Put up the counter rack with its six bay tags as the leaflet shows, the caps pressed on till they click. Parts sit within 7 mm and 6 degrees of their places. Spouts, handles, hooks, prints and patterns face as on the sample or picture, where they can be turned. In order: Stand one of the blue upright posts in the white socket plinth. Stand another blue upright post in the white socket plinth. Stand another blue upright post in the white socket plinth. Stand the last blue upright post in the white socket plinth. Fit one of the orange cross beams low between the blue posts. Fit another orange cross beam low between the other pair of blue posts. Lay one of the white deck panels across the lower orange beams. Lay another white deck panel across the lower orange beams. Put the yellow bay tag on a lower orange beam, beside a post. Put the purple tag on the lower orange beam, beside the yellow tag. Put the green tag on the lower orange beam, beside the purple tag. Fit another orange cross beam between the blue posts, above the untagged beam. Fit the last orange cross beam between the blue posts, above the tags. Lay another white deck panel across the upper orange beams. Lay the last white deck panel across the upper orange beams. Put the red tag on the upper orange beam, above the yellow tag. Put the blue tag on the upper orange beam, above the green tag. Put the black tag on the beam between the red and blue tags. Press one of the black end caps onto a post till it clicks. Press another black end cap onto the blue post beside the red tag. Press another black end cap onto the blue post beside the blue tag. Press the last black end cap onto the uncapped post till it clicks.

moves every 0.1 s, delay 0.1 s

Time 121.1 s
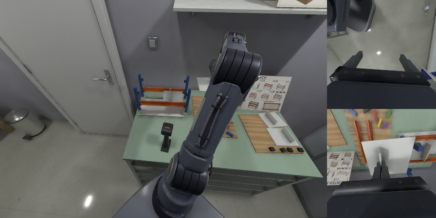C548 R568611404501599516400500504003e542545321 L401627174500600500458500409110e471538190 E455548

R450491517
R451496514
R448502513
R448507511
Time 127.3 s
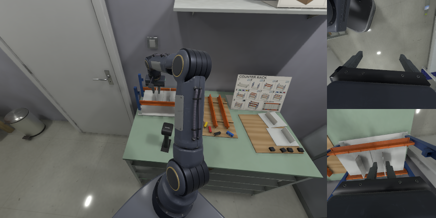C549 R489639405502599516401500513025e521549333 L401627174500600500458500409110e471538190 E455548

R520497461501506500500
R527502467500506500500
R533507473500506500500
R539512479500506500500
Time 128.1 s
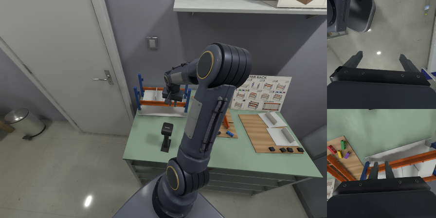C548 R519647385506598518405500530019e534541317 L401627174500600500458500409110e471538191 E455548

R549520489501506500500
R549519489501506500500
R549519488500506500500
R549519488500507499500
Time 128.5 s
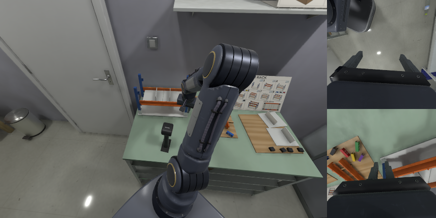C548 R539656381507598518408500538019e536542317 L401627174500600500458500409110e471538191 E455548

R550520488501507499500
R549520488501506500500
R549519489501506500500
R543520491501505499500
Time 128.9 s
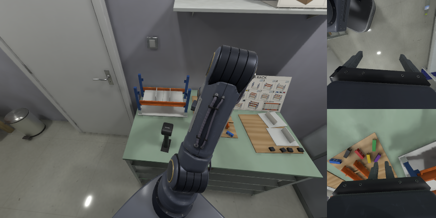C548 R561665376509598518412499547019e540545321 L401627174500600500458500409110e471538191 E455548

R530520494501504499500
R518518496
R508514499500501500500
R502508500
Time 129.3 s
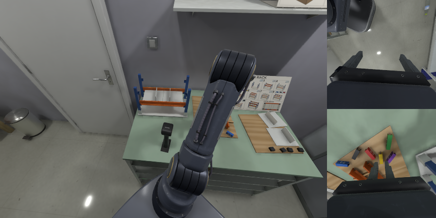C548 R570672374510598518414500551019e544549326 L401627174500600500458500409110e470538191 E455548

R500503500
hold
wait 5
R499499500
hold
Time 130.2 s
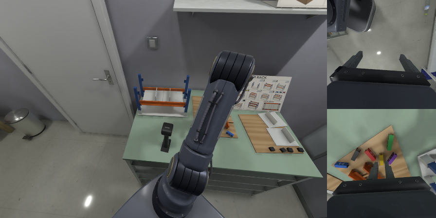C548 R570673374510598518414500551019e544550327 L401627174500600500458500409110e471538191 E455548

R499500500
hold
hold
R500503501
R501507501
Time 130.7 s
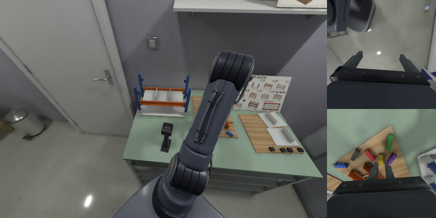C548 R569674375510598518414500551019e544550328 L401627174500600500458500409110e471538191 E455548

R501513502
R501517503500501500500
R501518503
R502516502500500500500
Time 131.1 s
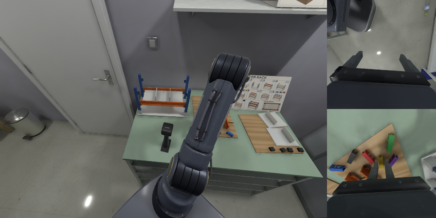C548 R570681376510598518414500551019e546555333 L401627174500600500458500409110e470538190 E455548

R502512502
R501507501500500500481
R500503500
hold
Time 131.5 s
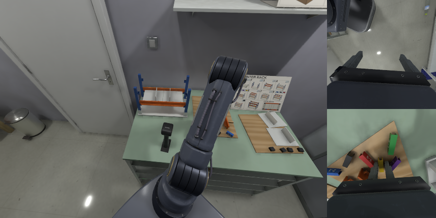C548 R571684377510598518414500551019e547557335 L401627174500600500458500409110e470538190 E455548

R500499499
hold
hold
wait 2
R500493500
